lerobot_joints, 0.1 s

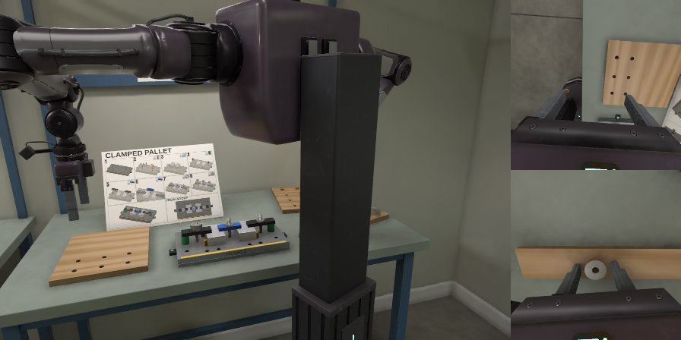R joints 55 86 -129 123 -19 -34 -74, 147 -331 34, 0 0 -100, -4 -100 0, 52. L joints 99 90 -112 117 -79 -6 2, 346 410 227, 0 0 -100, 91 -40 0, 102. Torso joints 921. Base. Camera -537 547 525, 76 -59 -27, -62 -79 -2
{"right_j1.pos": 55.3, "right_j2.pos": 85.9, "right_j3.pos": -129.2, "right_j4.pos": 122.9, "right_j5.pos": -19.2, "right_j6.pos": -33.7, "right_j7.pos": -74.4, "right_grip.pos": 47, "left_j1.pos": 99.3, "left_j2.pos": 90.0, "left_j3.pos": -111.6, "left_j4.pos": 116.6, "left_j5.pos": -79.1, "left_j6.pos": -5.6, "left_j7.pos": 2.2, "left_grip.pos": 92, "t1.pos": 920.6, "forward.pos": 0.0, "left.pos": 0.0, "turn_left.pos": 0.0}

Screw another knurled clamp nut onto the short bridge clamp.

{"right_j1.pos": 55.4, "right_j2.pos": 85.8, "right_j3.pos": -129.1, "right_j4.pos": 122.8, "right_j5.pos": -19.5, "right_j6.pos": -33.8, "right_j7.pos": -74.1, "right_grip.pos": 11, "left_j1.pos": 99.3, "left_j2.pos": 89.9, "left_j3.pos": -111.6, "left_j4.pos": 116.5, "left_j5.pos": -79.0, "left_j6.pos": -5.6, "left_j7.pos": 2.2, "left_grip.pos": 92, "t1.pos": 920.5, "forward.pos": 0.0, "left.pos": 0.0, "turn_left.pos": 0.0}
